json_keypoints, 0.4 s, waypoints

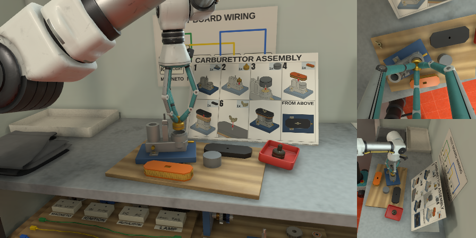R 428 -370 128, 0 0 -100, -78 -63 0, 8, tips 0 -9 199, 9 5 199, -9 6 199. Base. Camera -323 -539 370, 93 21 -31, 20 -98 -6
{"arm": {"points": [428.1, -370.4, 248.0, 438.5, -361.4, 128.0, 416.9, -378.8, 128.0], "thumb": [0.0, -9.4, 199.0], "index": [9.1, 5.2, 199.5], "middle": [-9.2, 5.6, 199.3]}, "base": [0.0, 0.0, 0.000]}

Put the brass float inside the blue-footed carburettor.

{"arm": {"points": [426.9, -371.2, 240.3, 434.8, -364.2, 120.3, 419.2, -376.7, 120.3], "thumb": [0.0, -3.7, 197.0], "index": [0.8, 0.7, 196.3], "middle": [-1.2, 0.8, 196.3]}, "base": [-0.1, -0.1, 0.000]}
